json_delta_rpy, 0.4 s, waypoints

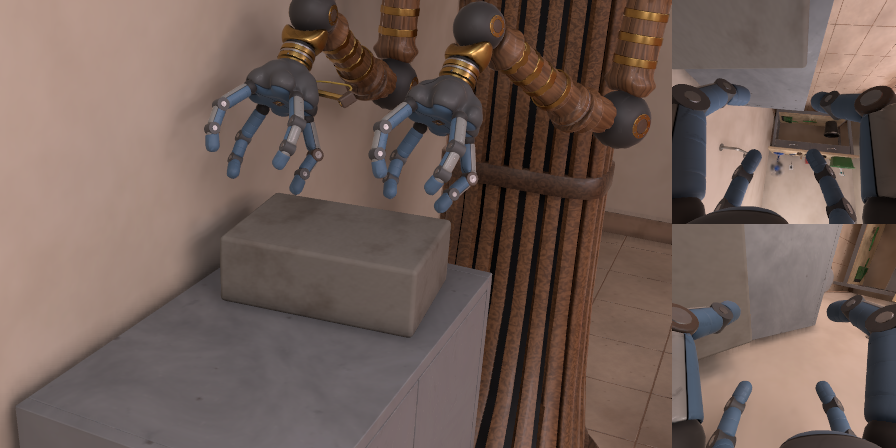R 642 -261 248, 64 -1 -77, 61 -60 52, 139, tips 0 -80 179, 79 0 179, 0 79 179, -79 0 179. L 608 -4 249, 64 -9 -77, -53 67 -52, 96, tips 0 57 179, 66 0 179, 0 -59 179, -57 0 179. Camera 1856 451 722, -84 -39 -38, -44 90 3

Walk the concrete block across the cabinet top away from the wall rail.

{"right": {"position": {"x": -1.5, "y": -1.7, "z": 0.0}, "rotation": {"roll": -0.1, "pitch": -0.1, "yaw": 0.1}, "grip": 0.87, "thumb": {"thumb_x": 0.0, "thumb_y": -15.0, "thumb_z": 0.0}, "index": {"index_x": 16.0, "index_y": 0.0, "index_z": 0.0}, "middle": {"middle_x": 0.0, "middle_y": 16.0, "middle_z": 0.0}, "ring": {"ring_x": -16.0, "ring_y": 0.0, "ring_z": 0.0}}, "left": {"position": {"x": -0.3, "y": 0.4, "z": -0.9}, "rotation": {"roll": 0.0, "pitch": -0.1, "yaw": 0.1}, "grip": 0.77, "thumb": {"thumb_x": 0.0, "thumb_y": 30.6, "thumb_z": 0.0}, "index": {"index_x": 31.3, "index_y": 0.0, "index_z": 0.1}, "middle": {"middle_x": 0.1, "middle_y": -30.2, "middle_z": -0.1}, "ring": {"ring_x": -30.3, "ring_y": 0.3, "ring_z": 0.1}}}
